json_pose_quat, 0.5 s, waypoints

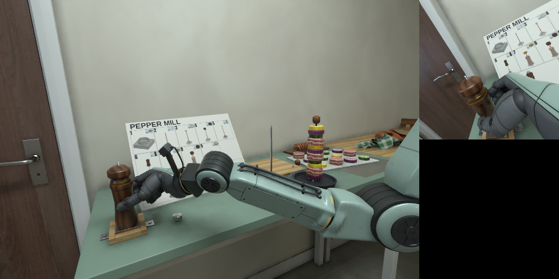R 805 131 85, 72 50 -48, 58 -82 2, 39, tips 23 27 148, 32 85 150, 9 85 149, -14 52 68. Base. Camera 404 488 325, 40 -90 -19, -92 -39 -6
{"arm": {"position": [0.805, 0.131, 0.085], "rotation": [0.147, -0.819, -0.266, -0.488], "gripper": 0.039, "thumb": [0.023, 0.027, 0.148], "index": [0.032, 0.085, 0.150], "middle": [0.009, 0.085, 0.149], "ring": [-0.014, 0.052, 0.068]}, "base": [0.000, 0.000, 0.000]}

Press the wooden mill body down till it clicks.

{"arm": {"position": [0.806, 0.132, 0.079], "rotation": [0.150, -0.826, -0.261, -0.476], "gripper": 0.024, "thumb": [0.023, 0.061, 0.137], "index": [0.029, 0.067, 0.145], "middle": [0.007, 0.068, 0.144]}}
